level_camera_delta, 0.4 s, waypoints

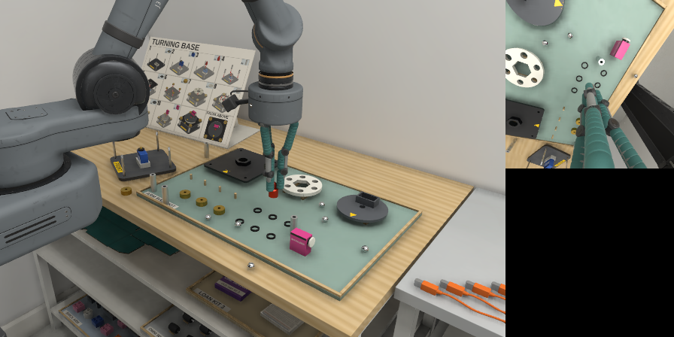R 46 413 795, 1 100 -1, 44 -1 -90, 10. Camera 1319, 0 43 90, 100 -1 0

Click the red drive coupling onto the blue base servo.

R387497598500500501490
